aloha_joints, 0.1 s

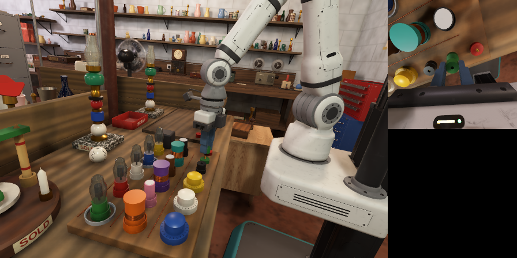R joints -37 13 135 0 32 43, 346 214 78, 0 0 -100, -12 -99 0, 25. Torso joints 384. Camera 167 747 340, 37 -86 -35, -90 -42 9
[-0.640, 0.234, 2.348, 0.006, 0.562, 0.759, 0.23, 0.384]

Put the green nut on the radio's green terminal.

[-0.638, 0.252, 2.349, 0.006, 0.543, 0.758, 0.00, 0.384]
